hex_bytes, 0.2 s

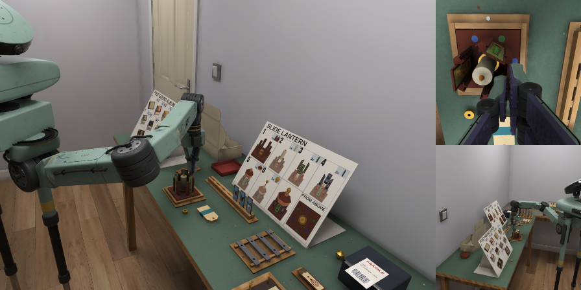R -69 500 951, 1 100 0, 86 -1 51, 1. Base. Camera 1438, 2 39 92, 100 -6 0

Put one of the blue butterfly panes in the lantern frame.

8037FE83E800800800FFF800800800
